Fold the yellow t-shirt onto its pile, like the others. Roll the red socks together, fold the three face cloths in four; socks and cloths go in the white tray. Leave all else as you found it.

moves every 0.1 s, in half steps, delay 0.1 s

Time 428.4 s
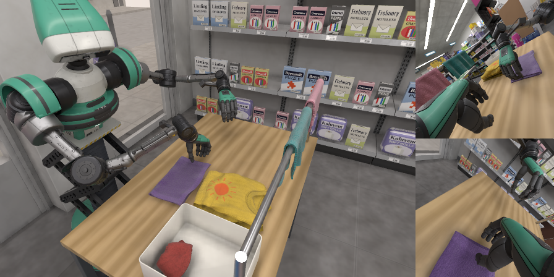C533 R485660458498600495548505588034t515522624i521572625m504572625r487572622l472574609e405631403 L520638501505590458489543590034t514477624i521428626m504429626r487428622l472426609e445619582

R492522505500508500500t500499500m500501500r500501500l500501500
R493518503
R496512500500504500500
R497506501
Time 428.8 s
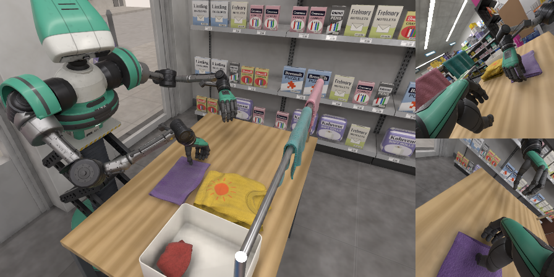C533 R484664458497600495552505585035t515522624i521572625m504572625r487573622l473575609e402633402 L520638501505590458489543590034t514477624i521428626m504429626r487428622l472426609e445619582

Rt501499500
hold
Rt502499500
hold
R498502499t502501500m500499500r500495500l500495500
Rt502505500i500498500m500498500r500494500l500494500
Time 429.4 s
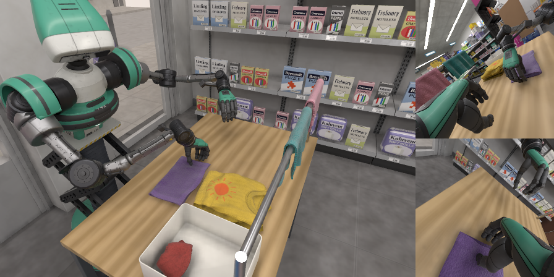C533 R484665459497600495553505585035t514522624i521572625m504573625r487573622l473575609e402634402 L520638501505590458489543590034t514477624i521428626m504429626r487428622l472426609e445619582

R498502496t501503501i500497500m500496500r500497500l500497500
R498502496499500502500t502503500i500498500m500499500r500497500l500498500
R497502498t501500500m500498500r500499500
R497502498t501500500r500497500l500497500
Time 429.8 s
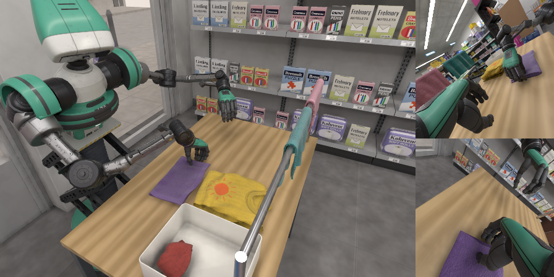C533 R484665458497600495553506584029t514525624i521570625m504570625r487568622l473570609e402634402 L520638501505590458489543590034t514477624i521428626m504429626r487428622l472426609e445619582

R497502498t501505500i500498500l500497500
R496502495499500502500t502509498i500496499m500498499r500498500
Rt502510498i500494499m500497499r500498500l500498500
R498502496t502509498m500496499r500498500l500498500
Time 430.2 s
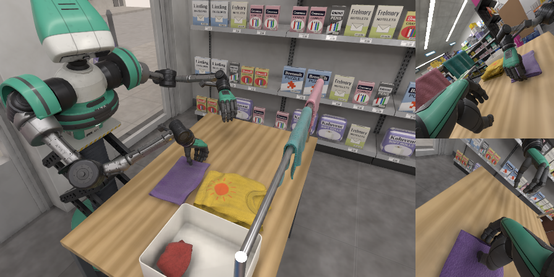C533 R483665457496600494553507584025t514528624i521568625m504569625r487565622l473567609e402634402 L520638501505590458489543590034t514477624i521428626m504429626r487428622l472426609e445619582

R497502498497498501500
R498502496t501505499i500497500r500498500l500498500
R498502496497500501500m500498500
R498502496t501504499i500497499m500498500r500498500l500498500
